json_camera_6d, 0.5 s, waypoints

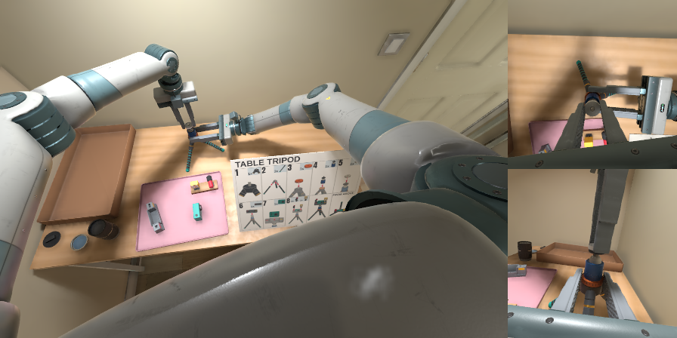R -256 -143 849, -99 15 7, -10 -87 48, 40. L -257 -178 789, 0 49 87, 96 -25 14, 30. Base. Camera 1611, 0 -49 -87
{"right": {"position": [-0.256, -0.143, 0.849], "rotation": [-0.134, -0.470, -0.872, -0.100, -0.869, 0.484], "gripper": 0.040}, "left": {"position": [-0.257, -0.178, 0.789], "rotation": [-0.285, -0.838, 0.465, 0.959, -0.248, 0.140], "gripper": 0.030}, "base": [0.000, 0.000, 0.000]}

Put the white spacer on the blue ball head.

{"right": {"position": [-0.257, -0.143, 0.849], "rotation": [-0.137, -0.469, -0.873, -0.100, -0.870, 0.483], "gripper": 0.031}, "left": {"position": [-0.258, -0.177, 0.791], "rotation": [-0.285, -0.838, 0.464, 0.958, -0.248, 0.140], "gripper": 0.044}, "base": [0.000, 0.000, 0.000]}
